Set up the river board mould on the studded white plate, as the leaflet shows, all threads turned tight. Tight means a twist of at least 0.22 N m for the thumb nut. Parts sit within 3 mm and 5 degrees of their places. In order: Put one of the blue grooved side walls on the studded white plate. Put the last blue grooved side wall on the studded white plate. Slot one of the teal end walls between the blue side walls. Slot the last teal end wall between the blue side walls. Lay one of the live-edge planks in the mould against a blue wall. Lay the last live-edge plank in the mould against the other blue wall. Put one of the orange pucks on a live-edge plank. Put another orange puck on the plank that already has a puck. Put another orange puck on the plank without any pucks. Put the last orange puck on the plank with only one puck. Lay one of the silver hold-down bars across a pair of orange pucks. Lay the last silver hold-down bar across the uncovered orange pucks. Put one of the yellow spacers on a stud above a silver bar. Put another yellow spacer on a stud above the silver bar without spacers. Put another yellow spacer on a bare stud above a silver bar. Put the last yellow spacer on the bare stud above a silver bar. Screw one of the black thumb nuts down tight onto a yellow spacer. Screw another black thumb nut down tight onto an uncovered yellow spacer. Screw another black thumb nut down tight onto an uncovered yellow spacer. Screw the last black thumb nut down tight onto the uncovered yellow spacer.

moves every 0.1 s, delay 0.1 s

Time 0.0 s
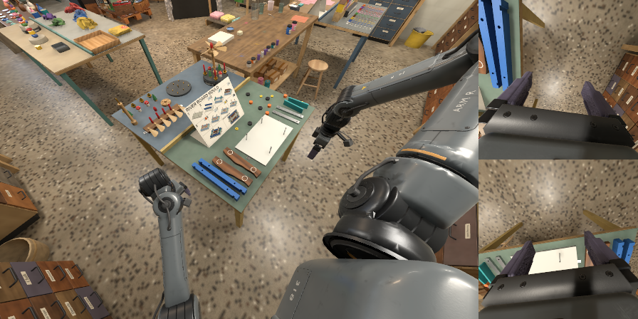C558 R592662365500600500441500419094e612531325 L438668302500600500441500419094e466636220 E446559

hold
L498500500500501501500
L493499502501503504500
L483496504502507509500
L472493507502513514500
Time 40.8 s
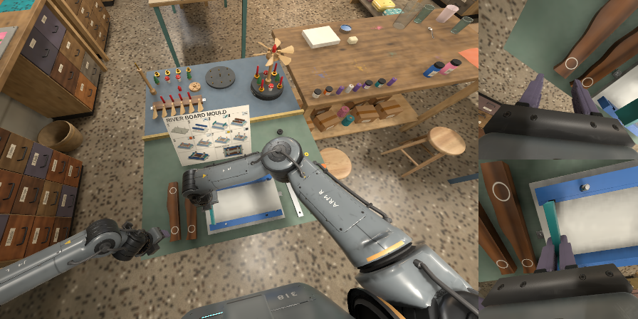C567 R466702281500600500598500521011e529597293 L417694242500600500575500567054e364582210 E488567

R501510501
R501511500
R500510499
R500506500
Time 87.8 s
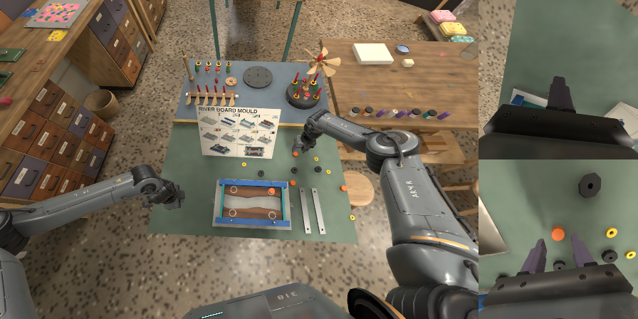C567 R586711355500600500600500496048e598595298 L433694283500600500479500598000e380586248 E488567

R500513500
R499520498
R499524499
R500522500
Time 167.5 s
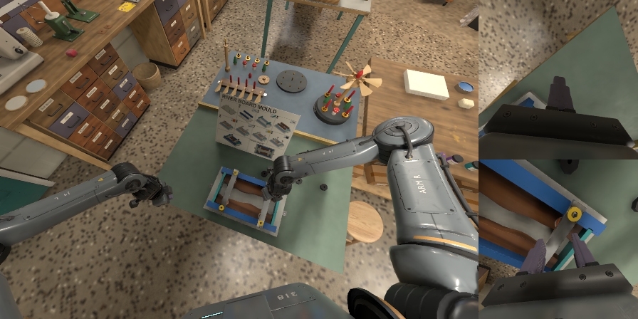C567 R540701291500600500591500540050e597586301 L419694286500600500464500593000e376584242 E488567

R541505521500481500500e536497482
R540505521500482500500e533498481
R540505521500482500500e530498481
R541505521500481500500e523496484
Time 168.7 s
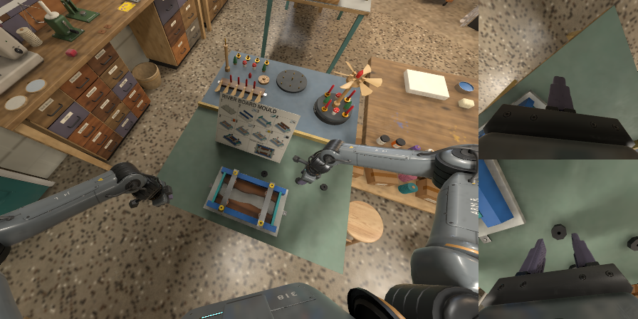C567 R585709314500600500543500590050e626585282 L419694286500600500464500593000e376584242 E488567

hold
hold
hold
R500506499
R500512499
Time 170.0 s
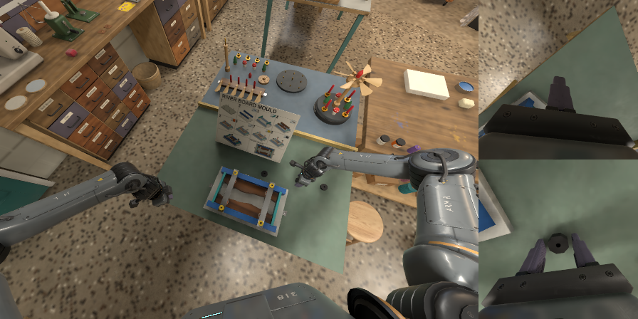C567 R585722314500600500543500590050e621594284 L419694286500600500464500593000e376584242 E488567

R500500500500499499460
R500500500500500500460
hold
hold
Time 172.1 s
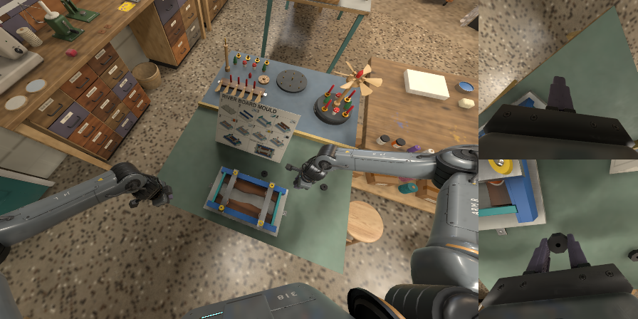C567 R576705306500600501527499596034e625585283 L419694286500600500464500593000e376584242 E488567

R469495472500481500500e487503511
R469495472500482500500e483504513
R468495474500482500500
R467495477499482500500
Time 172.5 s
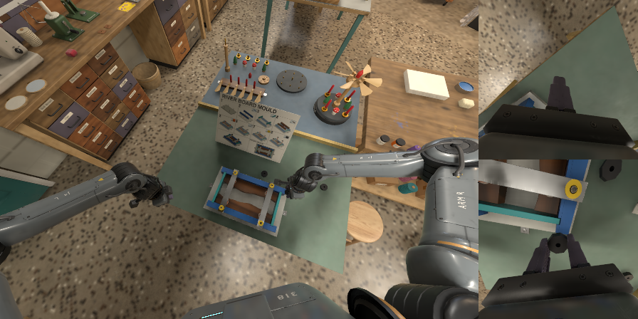C567 R561702293500600500495500600034e619586288 L419694286500600500464500593000e376584242 E488567

R466494478499481500500
R466494480500481500500
R466495482500482500500
R465495485500482500500
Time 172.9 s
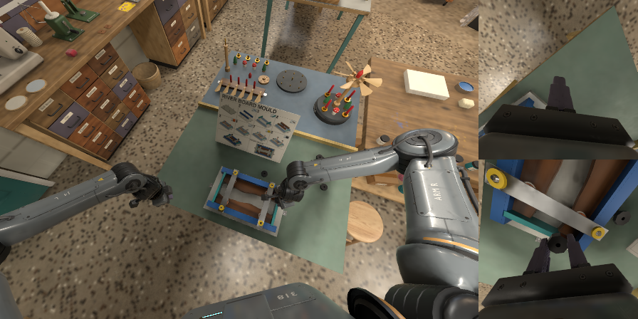C567 R546700283500600500466500594034e607589295 L419694286500600500464500593000e376584242 E488567

R464495487500482500500
R463494489500482500500e457501514
R462494492500482500500e456500512
R462495495500481500500e457500509
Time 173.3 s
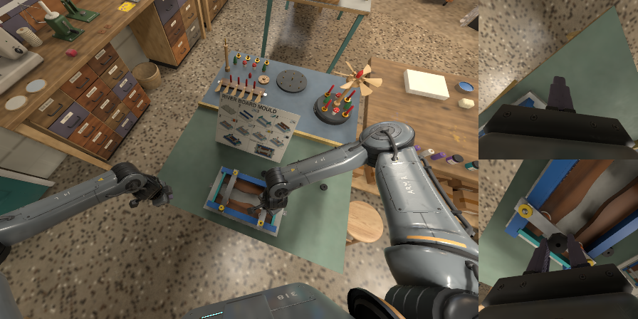C567 R530698277500600500442500581034e589591302 L419694286500600500464500593000e376584242 E488567

R461495496499481500500e458498507
R460494498500482500500
R459494499500482500500
R459495500500482500500
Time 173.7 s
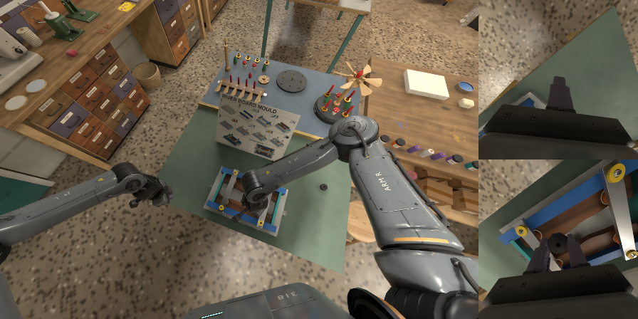C567 R513695275500600500421500561034e570590305 L419694286500600500464500593000e376584242 E488567

R459495502500482501500
R458494502500481501500
R459494502500482500500
R461495501500483500500
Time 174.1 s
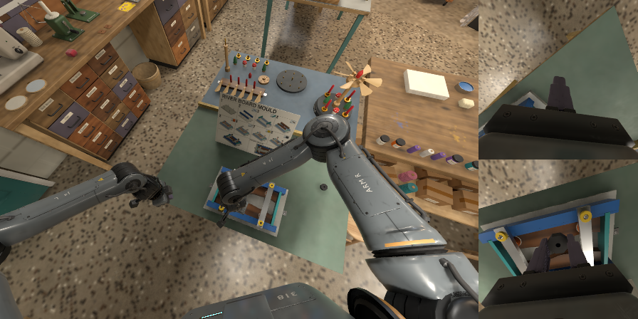C567 R494693275500600500407500536034e553589304 L419694286500600500464500593000e376584242 E488567

R469500501500486500500
R478507501500490500500
R489513501500495501500
R496514500
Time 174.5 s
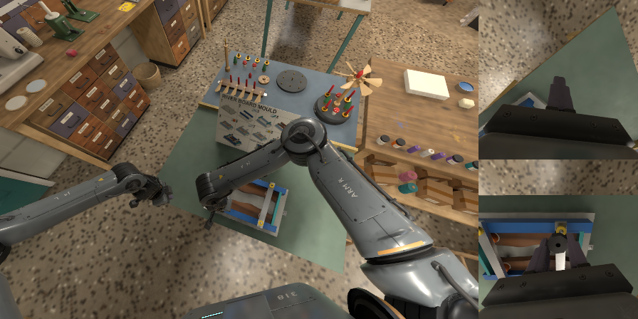C567 R480693276500600500401500515034e539588300 L419694286500600500464500593000e376584242 E488567

R500509500
R500503500
hold
hold
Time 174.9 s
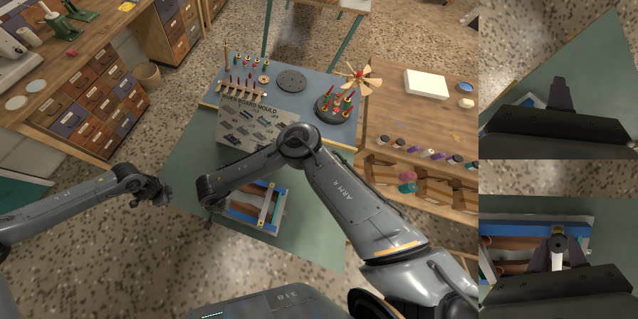C567 R479697276499600500401499514034e538590300 L419694286500600500464500593000e376584242 E488567

R501505500
R501509501
R500509501
R500507500
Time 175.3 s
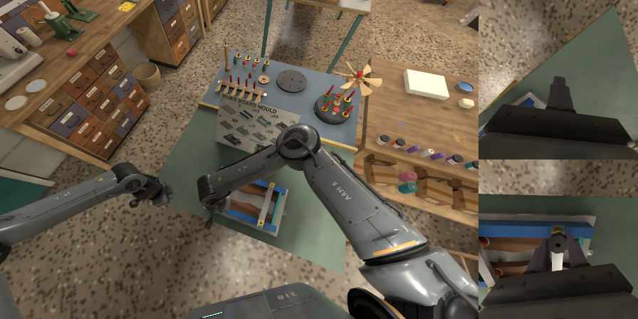C567 R480699276499600500401499514034e539591299 L419694286500600500464500593000e376584242 E488567

R500505500
hold
hold
R501502500500521500500 L500500500500480500500
R501502500500543500500 L500500500500461500500e500503499
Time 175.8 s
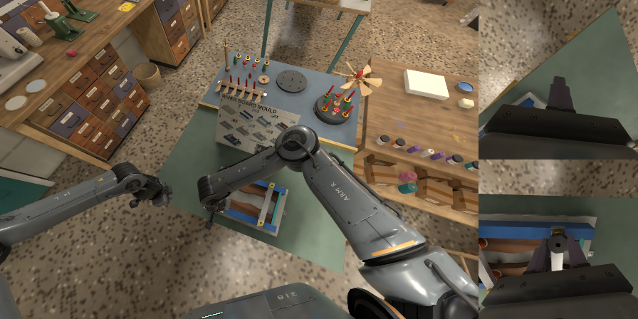C567 R480701276500600500401500514034e538592299 L419694286500600500464500593000e376584242 E488567

R500502500500551500500 L500500500500456500500
R500502501500552500500 L500500501500455500500
R500502501500552500500 L499500500499454500500
R500502501500552500500 L499500500500455500500
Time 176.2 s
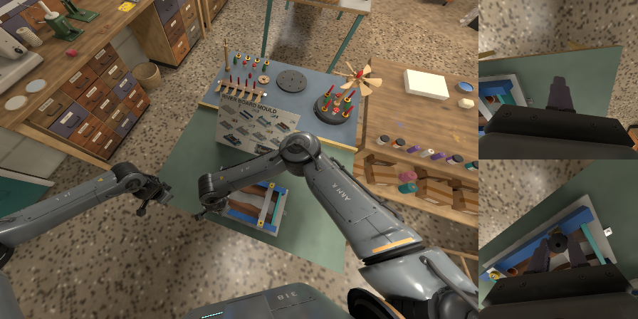C567 R480701276500600500427500568034e542599298 L420694286500600500420500560000e376586241 E488567

R500502501500552500500 L500500500500455500500e500506497
R499502501500552500500e502506498 L500500500500458500500
R499502502500552500500e498498500 L500499501500474500500
R499502502500553500500e499500500
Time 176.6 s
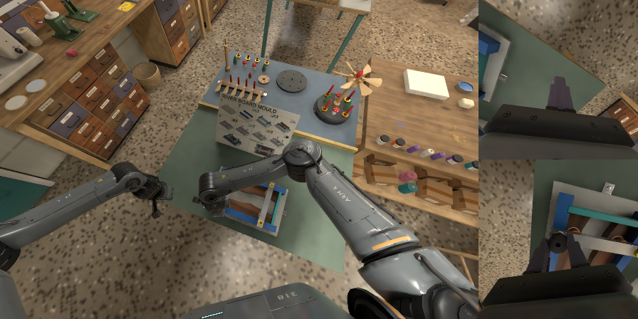C567 R480701276500600500506500600034e544605296 L419694286500600500401500488000e375589239 E488567

R499502502500553500500e499499500
R500502503500552500500
R500502503500552500500e501501500
R500502503500552500500e500499501
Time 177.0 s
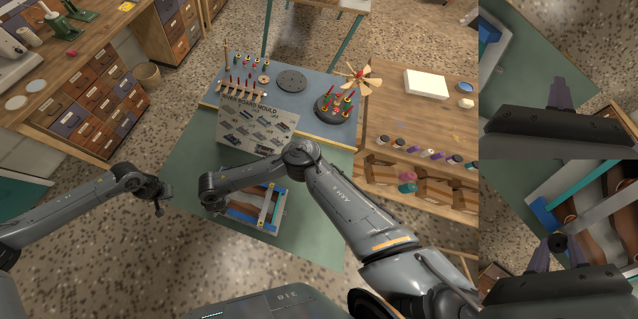C567 R480701275500600500575500566034e544605296 L419694286500600500402500481000e375589239 E488567

R500502503501552500500e500499500
R500502503501552500500e500499500
R501502503501552500500e501501500
R501502503501553500500e501501500
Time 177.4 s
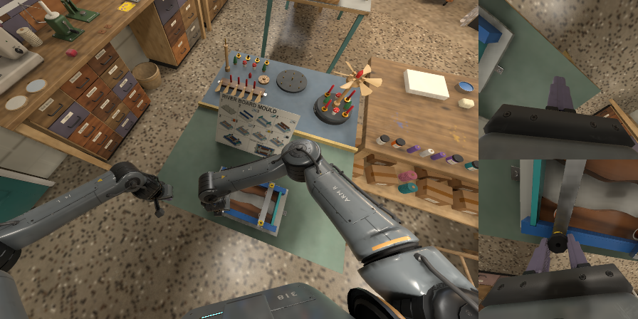C567 R480701275500600500600500494034e544604296 L419694286500600500402500481000e375589239 E488567

R501502503501553500500e502501500
R501502503501552500500e500499500
R502502503500552500500e500500500
R502501503500552500500e500500500
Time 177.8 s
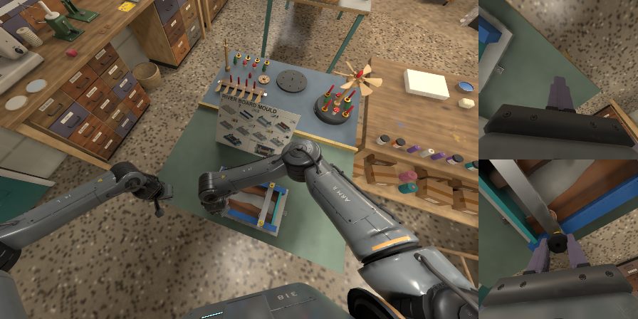C567 R479701275500600500573500432034e544604296 L419694286500600500402500481000e375589239 E488567

R502501503501552499500e500503499
R502501502500552499500e500501500
R502501502500552500500e500498501
R502501502500552500500e501500500
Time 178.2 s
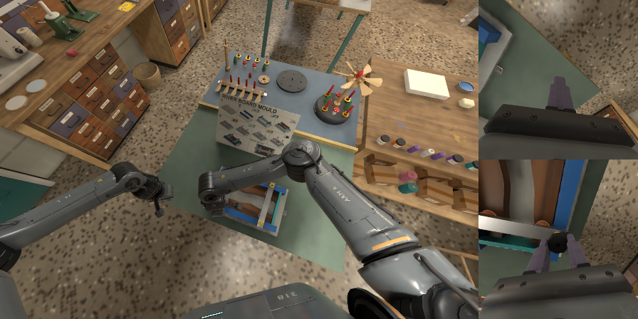C567 R479701276500600500494500400034e544605296 L419694286500600500402500481000e375589239 E488567

R502501502500552500500
R502501501500549500500
R502501501500531500500
hold
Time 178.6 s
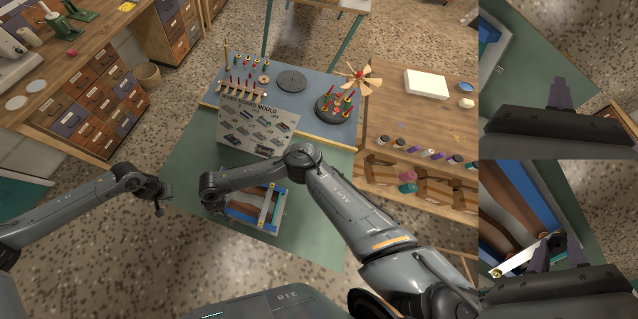C567 R479701276500600500432500426034e546608295 L419694286500600500402500481000e375589239 E488567

hold
hold
R502501501500500499512
hold
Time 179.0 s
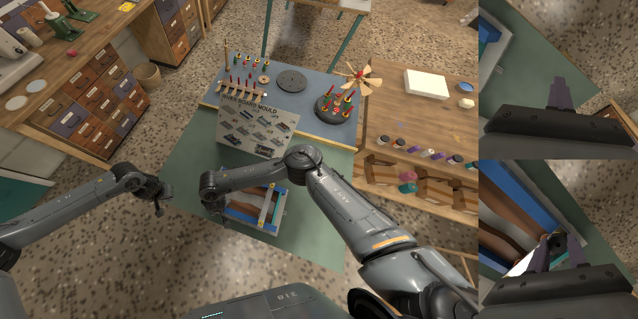C567 R479701276500600500420500439034e546609295 L419694286500600500402500481000e375589239 E488567

hold
hold
hold
hold
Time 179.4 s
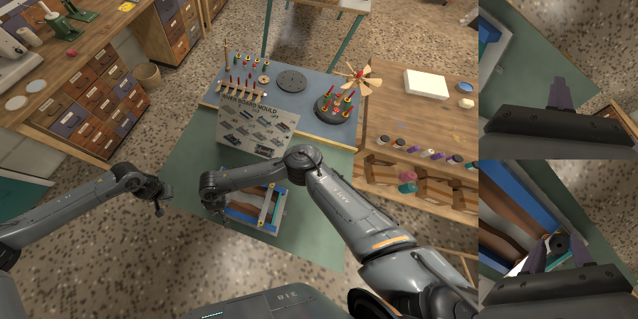C567 R480701276500600500420500439046e546609295 L419694286500600500402500481000e375589239 E488567

R499500499500491500500
R499500500500474500500e496490504
R500500500500463500500
R500500500500459500500
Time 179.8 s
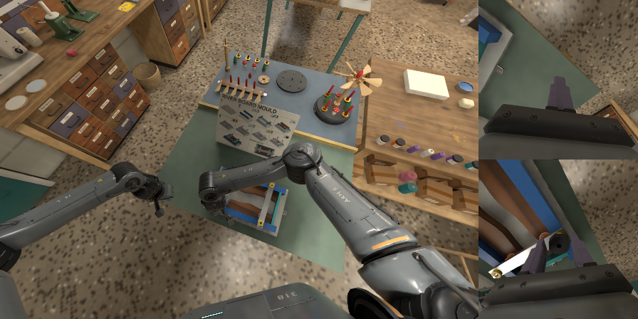C567 R480701276500600500439500421046e545607295 L419694286500600500402500481000e375589239 E488567

R500500500500459500500
R500499500500459500500e493486504
R500499500500459500500
R500500500499459500500
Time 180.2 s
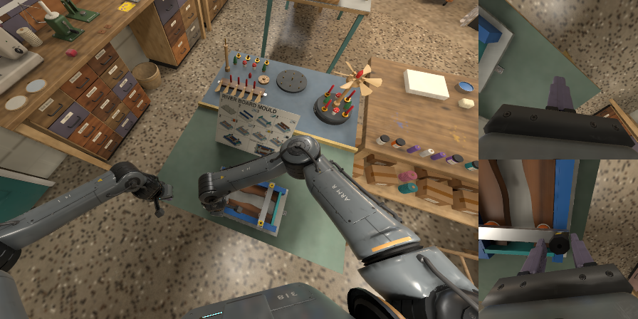C567 R480701276500600500497500400046e542601297 L419694286500600500402500481000e375589239 E488567

R500497500499468500500e494486503
R501489501500485500500
R504484503500496500504
R510484508500498500500
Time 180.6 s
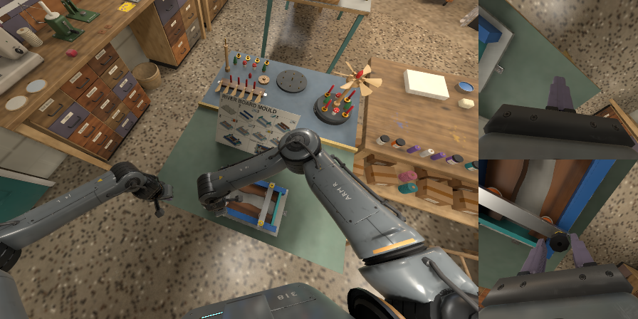C567 R480698276500600500534500406046e541596299 L419694286500600500402500481000e375589239 E488567

R514488512500493500500
R517496514500487500500
R520502517500484500500 L503500499500500500540
R524504520500483500500 L510500498500501500540
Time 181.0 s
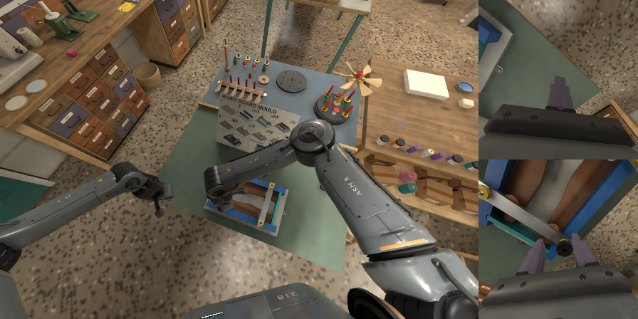C567 R487695282500600500547500412050e547591302 L419694286500600500402500481000e375589239 E488567

R527505522500482500500 L522500497500503500540
R528505523500482500500e522489506 L535500495500506500540
R528505523500482500500e520488505 L544499493500507500538
R527504523500482500500 L548499492500508500500
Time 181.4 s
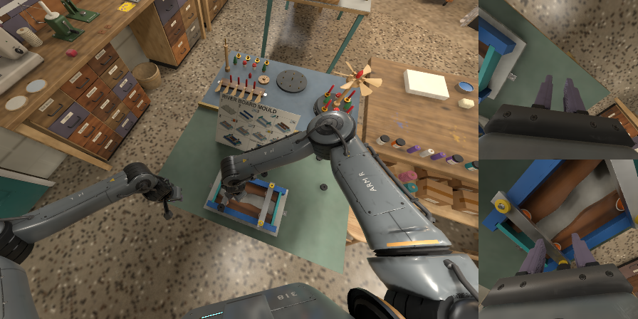C567 R498697292500600500569500428050e557587305 L431694284500600500401500487031e378591243 E488567

R527505523500482500500 L550499492500508500500e525508527
R527505523500482500500 L551499491500508500500e529508529
R528505523500482500500e526501500 L551499492500508500500
R528504523500482500500e527501499 L550499492500508500500
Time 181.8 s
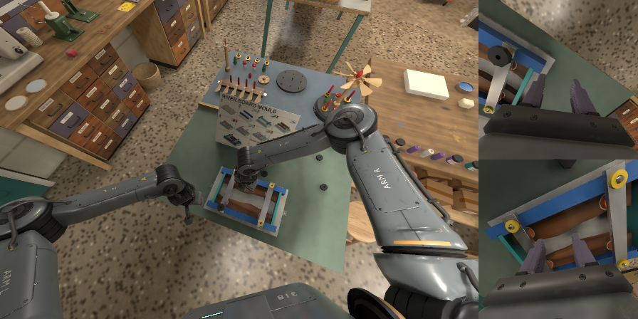C567 R510699302500600500587500450050e566582306 L453694280500600500400500499048e389595255 E488567

R528505522500482500500e526501498 L549499492500508500500
R527505523500482500500e525503497 L546499492500507500500
R527505522500482500500e523502497 L537499493500506500500
R527505522500482500500e523503496 L525499496500504500500e523496515
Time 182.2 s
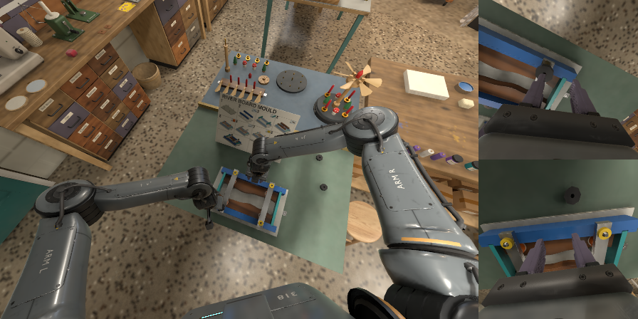C567 R523701312500600500597500476050e578584306 L474693277500600500401500511048e405599265 E488567

R524505521500482500500e518501496 L513500498e515490512
R521504518501482500500e514500497 L505500500
R517507515501485500500e510505497
R515514512500491500500e507511496
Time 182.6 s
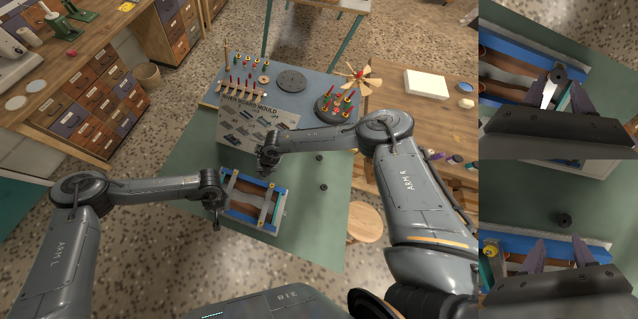C567 R533703321500600500600500503050e586584304 L480693276500600500401499513048e412597270 E488567

R510517509500496500500
R505517505
R502513501
R500506500
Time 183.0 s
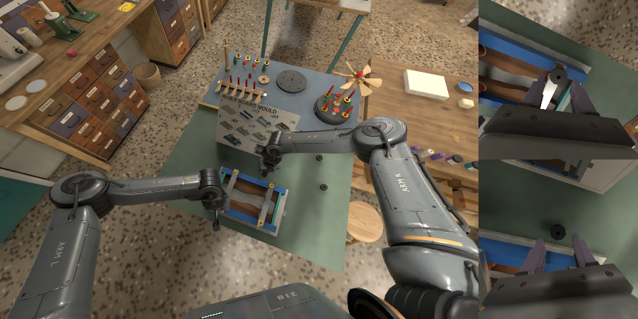C567 R537710324500600500600500509050e587589303 L480693276500600500401500513048e412597270 E488567

hold
hold
hold
R500506500 L500504499
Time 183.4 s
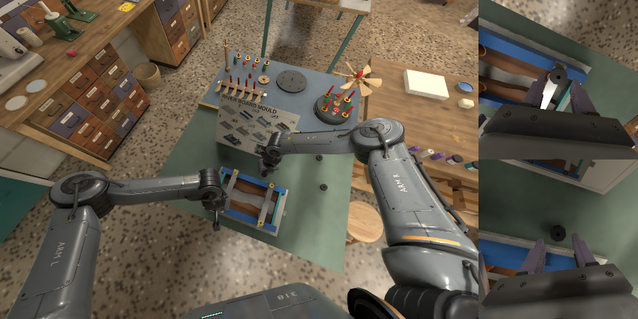C567 R537711324500600500600500508050e586590303 L480693276500600500401500513048e412597270 E488567

R500512500 L499508499
R500519499 L499513499
R500523500 L500517500
R500520500e497518495 L500515500
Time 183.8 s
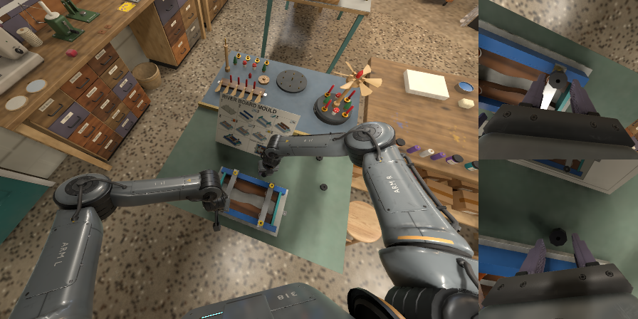C567 R537717324500600500600500508050e584593302 L479698276500600500401500513048e412599269 E488567

R500514500e500514495 L500510500
R501507500e501508497 L500504500
R500502500
hold
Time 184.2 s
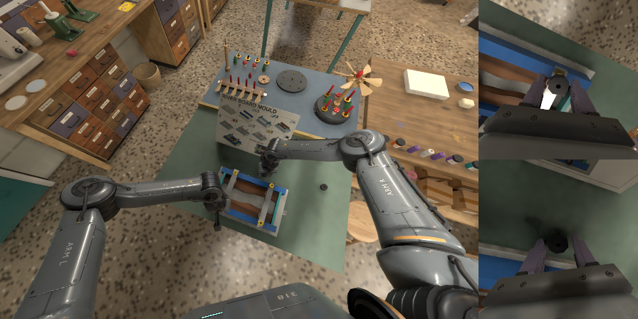C567 R537722324500600500600500508050e583599301 L479701276500600500401500513048e413602269 E488567

R500500500500500501460 L500500500500500500460
R500500500500500501460 L500500500500500500460
R500500500500500500460 L500501500500500500460
hold
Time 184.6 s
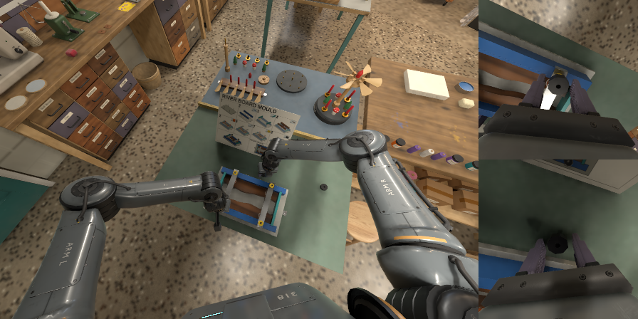C567 R537722324500600500600500508044e584599300 L480701276500600500401500513046e413602269 E488567

R500500500500500500463 L500500500500500500461
hold
hold
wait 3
R500493500 L500500500500523500500
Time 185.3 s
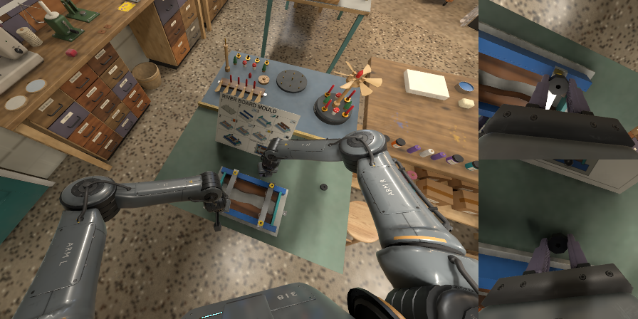C567 R537722324500600500600500508034e584599300 L479701276500600500401500513034e413602269 E488567

R500483499 L500500500499546500500e503487507
R501470496 L500500500499554500500
R503463492499499500500 L500500500500555500500e506483509
R504467490499493500500 L500500500500555500500
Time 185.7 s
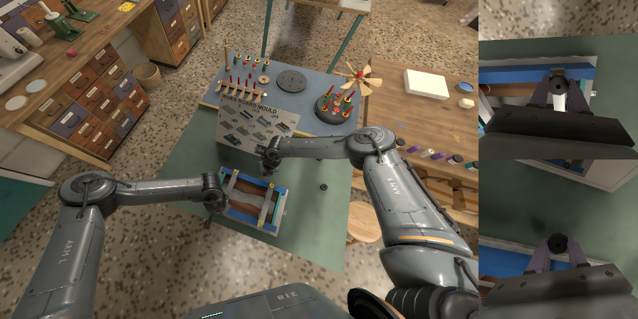C567 R537715323500600501600500508034e587595301 L479702276500600500423500563034e415598271 E488567

R503475488500487499500 L500500500500554500500e508483509
R504480485500483499500 L500500500500554500500
R505480483500482500500 L500500500500555500500
R506479480499482500500 L500499500500555500500e511482508
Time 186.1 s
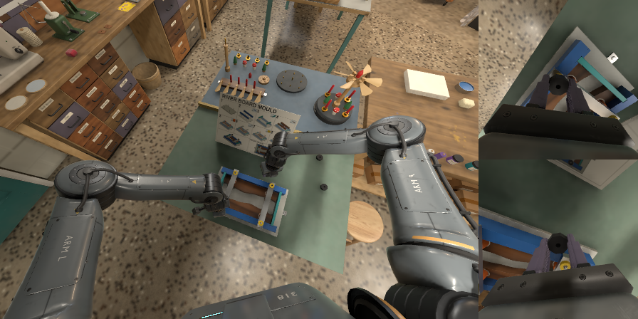C567 R539703318500600500597500526034e594586302 L480701276500600500495500600034e418590275 E488567

R506478478499481500500 L500499500500555500500e508488505
R506479479500481500500 L500499500500554500500
R506483480500482500500 L500499500500554500500e500499500
R504495484500486500500 L500499500500555500500e500500500
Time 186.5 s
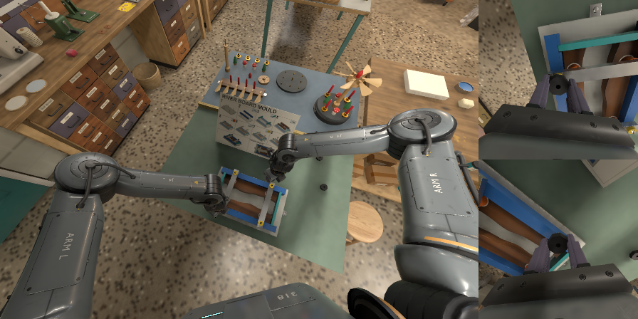C567 R542693309500600500585500552034e600579300 L479702276500600500571500571034e422585277 E488567

R503507488500491500500 L500499500500555500500e500500500
R502514493 L500499500500555500500e500500500
R500516498499496500500 L500499500500555500500e500499500
R500511500500481500500e498509499 L500499500500554500500e499500500
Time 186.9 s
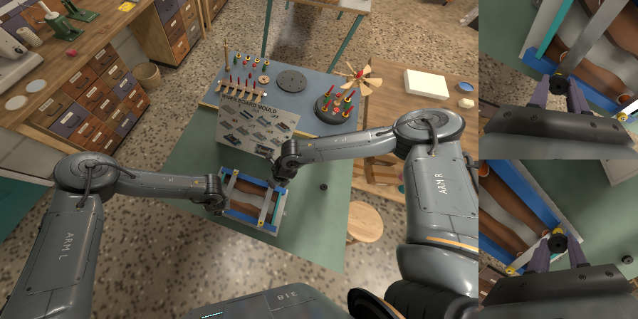C567 R543694303500600500577500564034e601579300 L479702276500600500600500505034e422585277 E488567

R500503501500464500500e500503500 L500499500500554500500e500499500
R501500500500456500500e502502499 L500499500500555500500e500499500
R499499501500455500500 L500499500500555500500e500500500
R500500500500455500500e500500500 L500499500500555500500e501498501
